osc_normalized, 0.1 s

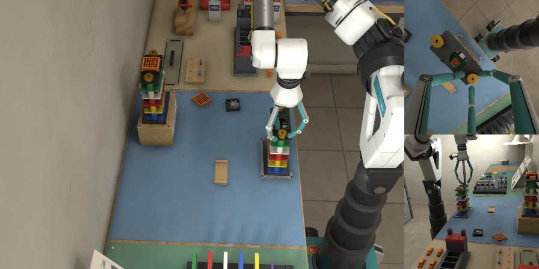R 274 -79 196, 0 0 -100, -31 95 0, 36, tips 0 -25 200, 22 12 199, -21 12 199. Base. Camera 435 868 1283, 5 -65 -76, -100 -4 -2

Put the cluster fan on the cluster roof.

[0.004, -0.012, 0.062, 0.000, 0.000, 0.000, 0.54, 0.000, -0.019, 0.000, 0.014, 0.011, 0.002, -0.021, 0.006, 0.003, 0.000, 0.000, 0.000]
